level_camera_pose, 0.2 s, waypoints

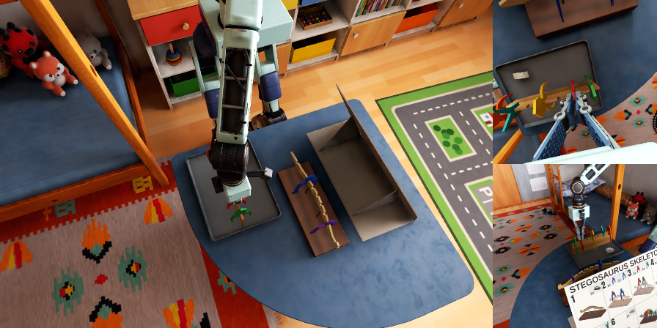R -30 819 260, 0 100 0, 34 0 -94, 5. Base. Camera 949, 0 91 41, 100 0 0
R493705315500600500534500406005 B500500500

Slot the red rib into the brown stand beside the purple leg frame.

R493702315500600500534500406000
